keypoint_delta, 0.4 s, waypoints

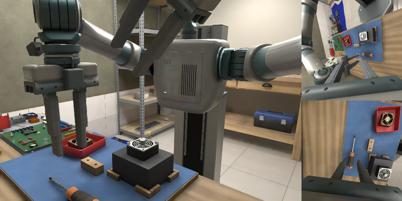R -167 192 421, 1 100 -1, 64 0 76, 42. L -38 9 394, -52 74 43, 57 67 -47, 60. Base. Camera 340, 0 23 97, 100 0 0

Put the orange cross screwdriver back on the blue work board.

R500496500501500499501500499 L500500500
